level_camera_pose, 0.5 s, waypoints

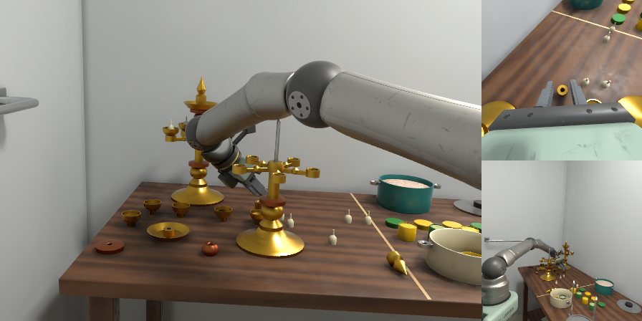R 63 320 1057, 61 68 40, 56 0 -83, 33. Base. Camera 376, 1 23 97, 100 -5 0
R516580514561568540556500417033 B500500500

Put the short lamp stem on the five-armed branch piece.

R516589514
